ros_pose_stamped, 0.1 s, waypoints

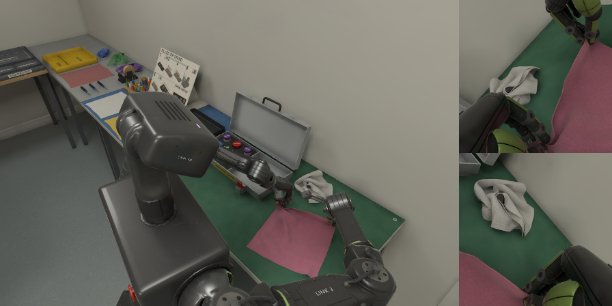R 607 17 63, 0 -1 -100, 88 47 0, 0, tips 18 45 124, 27 51 126, 5 39 121, -10 43 56, -22 42 51. L 513 182 60, 0 1 -100, -100 8 0, 0, tips 17 -42 123, 26 -53 125, 7 -51 124, -10 -43 56, -22 -42 51. Base. Camera -51 -407 937, 39 68 -62, 86 -52 -2
right_pose: {position: {x: 0.6067, y: 0.0170, z: 0.0628}, orientation: {x: 0.514, y: 0.858, z: -0.003, w: 0.001}}
right_gripper: {position: 0.0000}
right_thumb: {thumb_x: 0.0178, thumb_y: 0.0448, thumb_z: 0.1240}
right_index: {index_x: 0.0268, index_y: 0.0509, index_z: 0.1259}
right_middle: {middle_x: 0.0051, middle_y: 0.0389, middle_z: 0.1207}
right_ring: {ring_x: -0.0098, ring_y: 0.0426, ring_z: 0.0557}
right_little: {little_x: -0.0218, little_y: 0.0417, little_z: 0.0509}
left_pose: {position: {x: 0.5129, y: 0.1815, z: 0.0603}, orientation: {x: -0.680, y: 0.733, z: 0.002, w: 0.004}}
left_gripper: {position: 0.0000}
left_thumb: {thumb_x: 0.0172, thumb_y: -0.0418, thumb_z: 0.1229}
left_index: {index_x: 0.0262, index_y: -0.0527, index_z: 0.1252}
left_middle: {middle_x: 0.0066, middle_y: -0.0508, middle_z: 0.1242}
left_ring: {ring_x: -0.0097, ring_y: -0.0429, ring_z: 0.0562}
left_little: {little_x: -0.0218, little_y: -0.0419, little_z: 0.0510}
base: {forward: 0.0000, left: 0.0000, turn_left: 0.000}

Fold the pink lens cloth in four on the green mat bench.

right_pose: {position: {x: 0.6066, y: 0.0172, z: 0.0623}, orientation: {x: 0.514, y: 0.858, z: -0.002, w: -0.002}}
right_gripper: {position: 0.0008}
right_thumb: {thumb_x: 0.0192, thumb_y: 0.0741, thumb_z: 0.1078}
right_index: {index_x: 0.0179, index_y: 0.0329, index_z: 0.1176}
right_middle: {middle_x: 0.0043, middle_y: 0.0331, middle_z: 0.1167}
right_ring: {ring_x: -0.0098, ring_y: 0.0411, ring_z: 0.0570}
right_little: {little_x: -0.0208, little_y: 0.0400, little_z: 0.0527}
left_pose: {position: {x: 0.5128, y: 0.1816, z: 0.0599}, orientation: {x: -0.679, y: 0.734, z: 0.003, w: 0.004}}
left_thumb: {thumb_x: 0.0186, thumb_y: -0.0677, thumb_z: 0.1099}
left_index: {index_x: 0.0199, index_y: -0.0384, index_z: 0.1186}
left_middle: {middle_x: 0.0048, middle_y: -0.0390, middle_z: 0.1174}
left_ring: {ring_x: -0.0099, ring_y: -0.0422, ring_z: 0.0570}
left_little: {little_x: -0.0212, little_y: -0.0405, little_z: 0.0525}
